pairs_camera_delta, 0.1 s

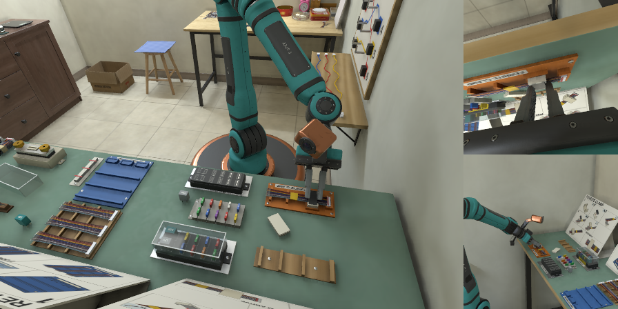R 210 102 675, -15 98 -14, 97 12 -20, 19. Camera 560, -4 -75 -66

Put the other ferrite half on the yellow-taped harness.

position x=+0 y=+1 z=-1 rotation rx=+0.2 ry=+0.1 rz=+0.0 grip=+29
